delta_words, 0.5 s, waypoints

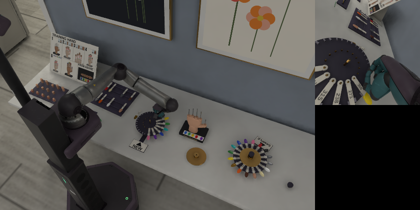R -51 1452 1089, 3 100 3, -65 0 76, 0, tips 17 40 106, 19 51 108, 7 45 63, -10 43 56, -22 41 51. Base. Camera 1501, -3 78 63, 100 4 0

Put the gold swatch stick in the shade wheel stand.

R left 19 up 15 away 9 cw 21 open 6t500491501i498511500m500498511r500498507l501498506 B500500500
